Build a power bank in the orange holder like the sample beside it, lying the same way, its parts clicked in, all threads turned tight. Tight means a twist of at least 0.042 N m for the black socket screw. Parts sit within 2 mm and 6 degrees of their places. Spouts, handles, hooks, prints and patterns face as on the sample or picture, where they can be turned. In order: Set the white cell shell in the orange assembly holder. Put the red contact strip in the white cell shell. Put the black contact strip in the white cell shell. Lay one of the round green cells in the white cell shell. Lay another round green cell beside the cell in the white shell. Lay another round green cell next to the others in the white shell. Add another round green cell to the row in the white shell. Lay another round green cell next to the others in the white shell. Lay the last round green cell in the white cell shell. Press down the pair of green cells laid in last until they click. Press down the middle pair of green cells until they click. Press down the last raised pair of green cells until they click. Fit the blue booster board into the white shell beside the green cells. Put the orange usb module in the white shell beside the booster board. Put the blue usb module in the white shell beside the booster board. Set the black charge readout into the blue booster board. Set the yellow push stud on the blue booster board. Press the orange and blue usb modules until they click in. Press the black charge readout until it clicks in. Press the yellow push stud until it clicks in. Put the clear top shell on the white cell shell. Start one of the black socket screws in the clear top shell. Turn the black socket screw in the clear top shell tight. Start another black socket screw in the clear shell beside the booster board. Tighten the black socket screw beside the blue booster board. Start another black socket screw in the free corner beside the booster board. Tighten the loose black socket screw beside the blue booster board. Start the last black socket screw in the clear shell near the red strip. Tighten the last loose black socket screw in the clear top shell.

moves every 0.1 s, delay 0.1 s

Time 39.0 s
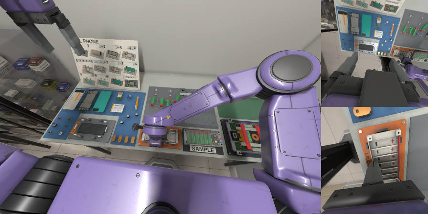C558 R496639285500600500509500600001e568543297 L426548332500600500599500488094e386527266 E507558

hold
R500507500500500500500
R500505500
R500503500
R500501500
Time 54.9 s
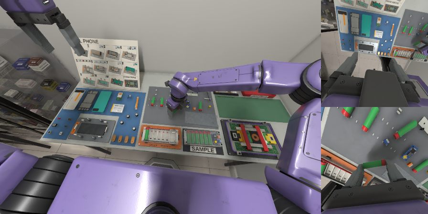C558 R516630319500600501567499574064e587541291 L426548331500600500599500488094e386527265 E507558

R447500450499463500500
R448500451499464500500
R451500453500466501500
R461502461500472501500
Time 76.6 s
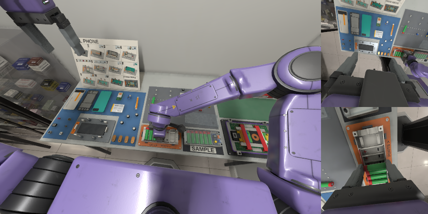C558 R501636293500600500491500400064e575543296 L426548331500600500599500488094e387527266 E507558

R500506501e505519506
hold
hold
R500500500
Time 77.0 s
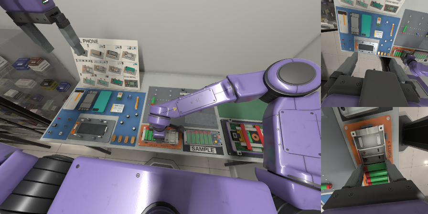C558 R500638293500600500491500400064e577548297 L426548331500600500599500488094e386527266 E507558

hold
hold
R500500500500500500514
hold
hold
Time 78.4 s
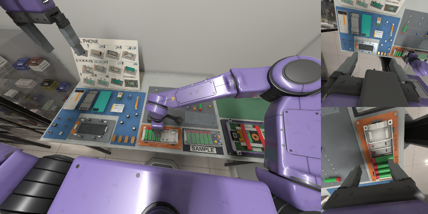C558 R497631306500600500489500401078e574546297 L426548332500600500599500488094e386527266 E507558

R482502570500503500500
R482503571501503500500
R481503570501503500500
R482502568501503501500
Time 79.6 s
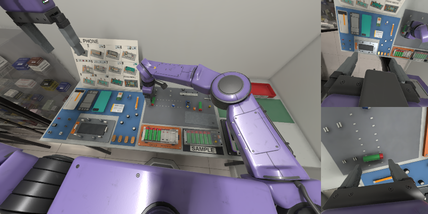C558 R485635350500600500483500401078e550560301 L426548331500600500599500488094e386527265 E507558

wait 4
R502503500
R504505500
R506509499
R506511499500501499500
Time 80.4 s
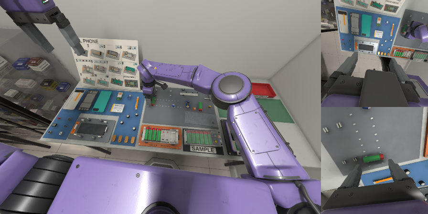C558 R486636350500600500483500401078e552561301 L426548331500600500599500488094e386527265 E507558

R505513499
R503512500
R501510500
R500507500
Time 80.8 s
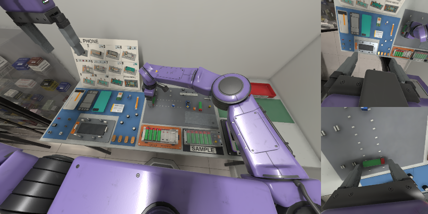C558 R488640350501600500482500402078e552563301 L426548331500600500599500488094e386527265 E507558

R500504500
hold
hold
hold
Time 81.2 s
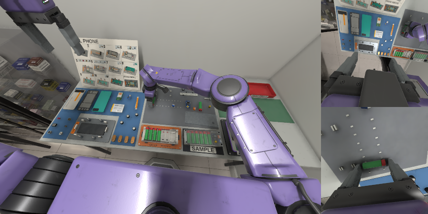C558 R488642350501600500482500402078e552563301 L426548331500600500599500488094e386527265 E507558

R500500500500500501460
R500500500500500501460
R500500500500500500460
R500500500500500500490
R500500500500500500490
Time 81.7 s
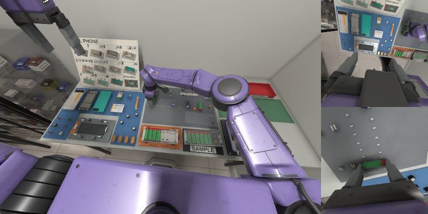C558 R488642350500600500482500402064e552563301 L426548331500600500599500488094e386527265 E507558

R500500500500500500490
R500497500
R500492500
R500484499
R501475499
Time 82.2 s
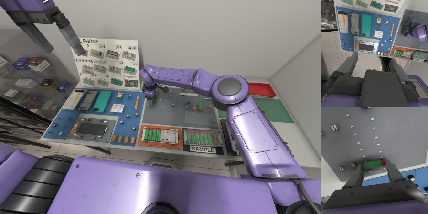C558 R488640350500600500482500402064e552562301 L426548331500600500599500488094e386527265 E507558

R502472496500494500500
R503476491500485500500
R505485483500472500500
R508492475500459500500
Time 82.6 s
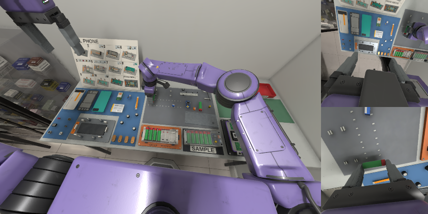C558 R488631348500600500493500400064e556556301 L426548331500600500599500488094e386527265 E507558

R510497468500449500500
R512499465499444499500e522485497
R512500464499443499500e521485496
R512500464499442499500
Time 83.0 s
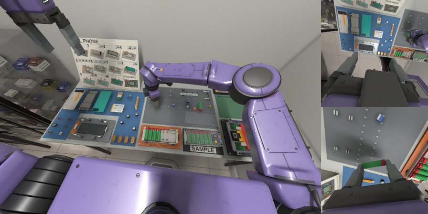C558 R492630337500600501553500416064e564551300 L426548331500600500599500488094e386527265 E507558

R511500464499442500500
R511500465499442500500
R511500465499443500500
R512500465500443500500
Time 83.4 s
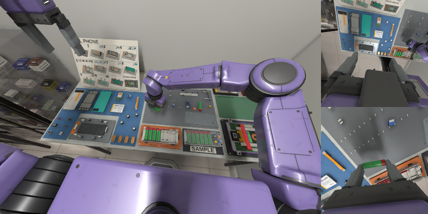C558 R496630324500600500596500473064e572548298 L426549331500600500599500488094e386527265 E507558

R511500465500442500500
R511500464500442500500
R511500464499442500500
R511499465499443500500
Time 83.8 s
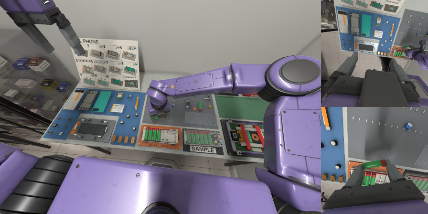C558 R500630311500600501590500544064e578545296 L426549331500600500599500488094e386527265 E507558

R512499465499443499500
R511500466500444499500
R510501469500450500500
R508504476500460500500
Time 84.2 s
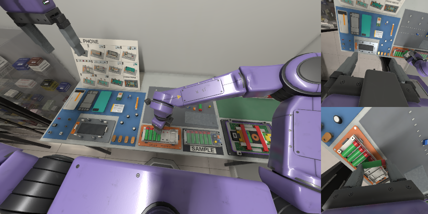C558 R504630298500600500539499592064e581542294 L426549331500600500599500488094e386527265 E507558

R506506484499474500500
R503507492499487500500
R501505497
R500503500
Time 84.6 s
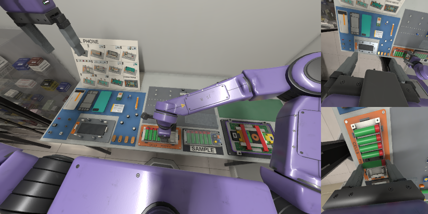C558 R506632293500600500509500600064e582542294 L426549331500600500599500488094e386527265 E507558

hold
hold
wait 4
R500501500
R500502500
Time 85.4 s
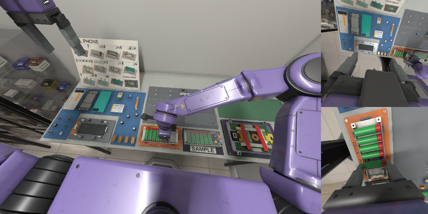C558 R506633293500600500509500600064e582542294 L426549331500600500599500488094e386527265 E507558

R500505500e496499500
R500507500
R500510500
R500510500
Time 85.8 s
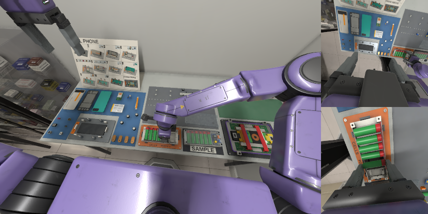C558 R506634293500600500509500600064e581542294 L426548331500600500599500488094e386527265 E507558

R500509500
R500506500
R500503499
hold
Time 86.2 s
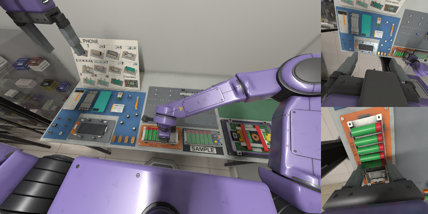C558 R506638293500600499509501600064e580544295 L426548331500600500599500488094e386527265 E507558

hold
R500500500500500500510
R500500500500500500508
hold
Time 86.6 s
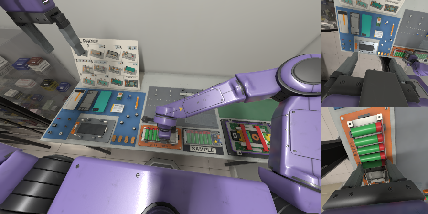C558 R506638293500600500509500600072e580544295 L426548331500600500599500488094e386527265 E507558

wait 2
R500496500
R501491500
R503485502500504500500
R506482505500510500500
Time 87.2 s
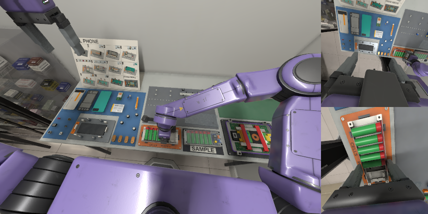C558 R506636293500600500510500600072e581542294 L426548331500600500599500488094e386527265 E507558

R513485512500523500500
R521492518500535500500
R527498524500546500500
R531501527500552500500
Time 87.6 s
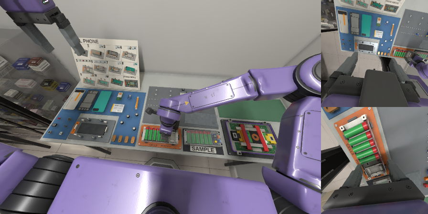C558 R511631298500600500540500592072e589542291 L426548332500600500599500488094e386527266 E507558

R532501528500554499500
R532501528500555499500
R531501528500555499500
R532501528501555500500
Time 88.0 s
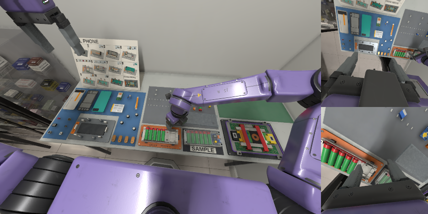C558 R522632308500600500589500546072e598544287 L426548331500600500599500488094e386527265 E507558

R532501528501554500500
R532501528500554500500
R532501527500555499500
R532501528500555499500
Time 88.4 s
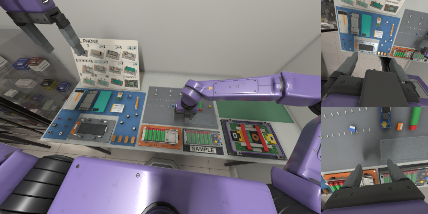C558 R534632318499600500598501479072e605547284 L426548331500600500599500488094e386527265 E507558

R531501528500555499500
R532501528500554500500
R532501527500554500500
R532501528501554500500
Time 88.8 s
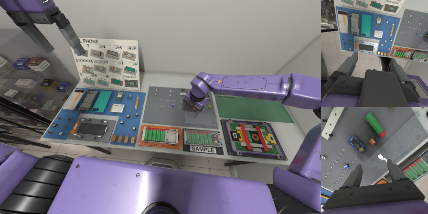C558 R546632328500600499562500421072e610549281 L426548331500600500599500488094e386527265 E507558

R531501527501553499500
R529501526500550499500
R523503520500540500500
R516504515500529500500
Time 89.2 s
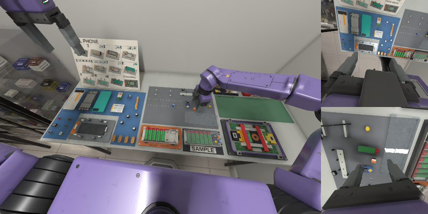C558 R555633337500600500508500400072e611551280 L426548331500600500599500488094e386527265 E507558

R509504508501516500500
R504503503
hold
hold
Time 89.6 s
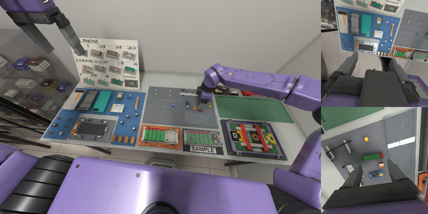C558 R560634341500600500481500402072e612553280 L426548331500600500599500488094e386527265 E507558

hold
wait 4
R502503500
R504506500
R506509499
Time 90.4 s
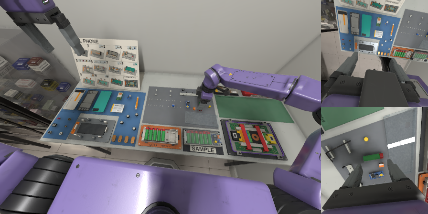C558 R560635341500600500481500402072e612553280 L426548331500600500599500488094e386527265 E507558

R507511499
R506512499
R504512500
R501510500
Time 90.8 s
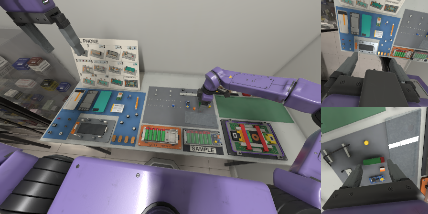C558 R562639340500600500481500402072e613555280 L426548331500600500599500488094e386527265 E507558

R500508500
hold
hold
hold
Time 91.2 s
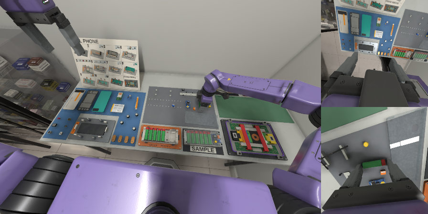C558 R563642340500600500481500402072e613556280 L426548331500600500599500488094e386527265 E507558

R500500500500500500460
R500500500500500500460
R500500500500500500460
R500500500500500500490
R500500500500500500490
R500500500500500500490
R500499500
R500495500
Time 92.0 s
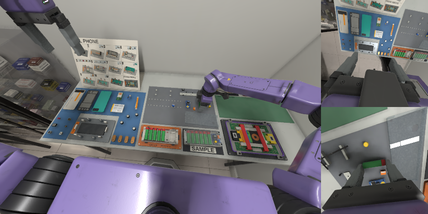C558 R563642340500600500481500402064e613556280 L426548331500600500599500488094e386527265 E507558

R500489500
R500479500
R499473498500498500500
R495474494499490500500
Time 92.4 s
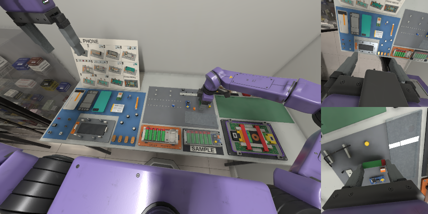C558 R562635340500600501482501402064e613553279 L426548331500600500599500488094e386527265 E507558

R489480489499480500500
R480488482500465500500
R473495476500453500500
R470499472500446500500
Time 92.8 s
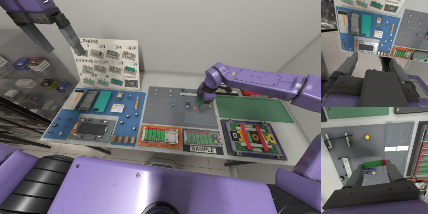C558 R556630335500600500520500402064e613550278 L426548331500600500599500488094e386527265 E507558

R469500470500443500500
R468500470500442500500
R468500470500442500500
R468500470499443500500
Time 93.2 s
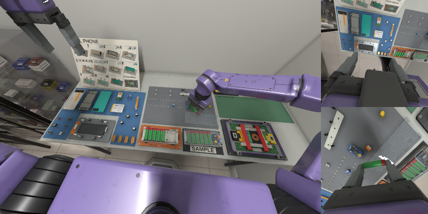C558 R545630324500600500580500440064e610547279 L426548331500600500599500488094e386527265 E507558

R468500470499443500500
R468499470500442500500
R468500470500442500500
R468500470500442500500
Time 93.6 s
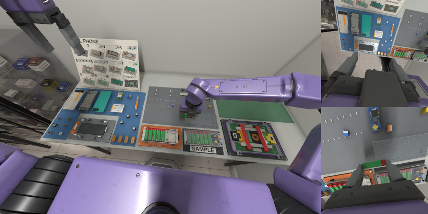C558 R533630313501600500600499508064e605544283 L426548331500600500599500488094e386527265 E507558

R468500471499442500500
R469499471499442500500
R469500470499443501500
R469500470500443501500
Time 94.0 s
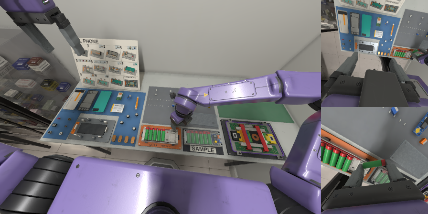C558 R522630302501600500569499573064e597542287 L426548331500600500599500488094e386527265 E507558

R470501472500446501500
R475502477500455500500
R481505483499467500500
R490506490499481500500
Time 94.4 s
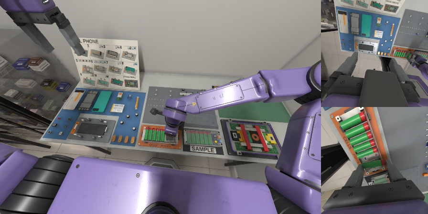C558 R512631294501600500517500599064e588541291 L426548331500600500599500488094e386527266 E507558

R496506496
R500504499500498501500 L501500500
hold
hold
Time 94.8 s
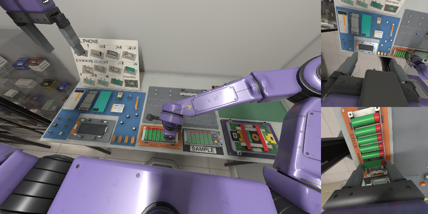C558 R511633292500600500509500600064e587541292 L426548332500600500599500488094e386527265 E507558

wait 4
R500501500
R500502500
R500505500
R500508500
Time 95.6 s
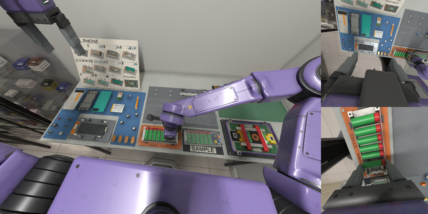C558 R511633292500600500509500600064e587542292 L426548332500600500599500488094e386527265 E507558

R500510500
R500510500
R500508500
R500506499
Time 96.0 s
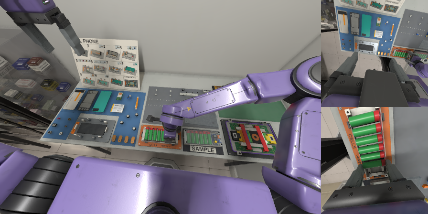C558 R511637292500600500509500600064e586544293 L426548332500600500599500488094e386527265 E507558

hold
hold
hold
R500501500500500500510
hold
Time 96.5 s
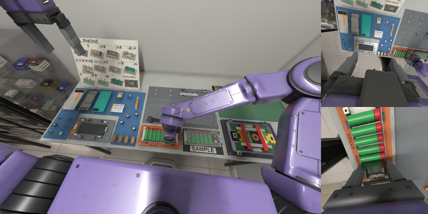C558 R511638292500600500509500600064e586544293 L426548332500600500599500488094e386527265 E507558

hold
hold
R500497500
R501494500
R501491500
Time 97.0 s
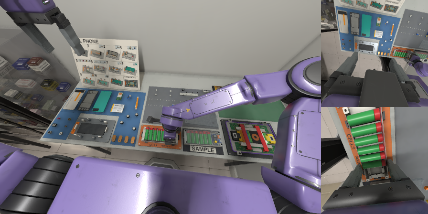C558 R511637292500600500509500600074e586544293 L426548332500600500599500488094e386527265 E507558

R500490500
R500492500
R500495500
hold
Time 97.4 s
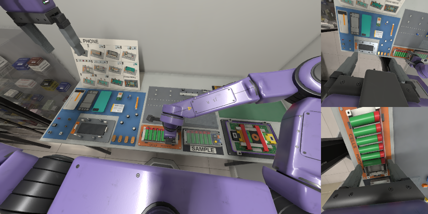C558 R511634292500600500509500600074e587542292 L426548332500600500599500488094e386527266 E507558

hold
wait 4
R500500500500500500460
R500500500500500500460
R500500500500500500460
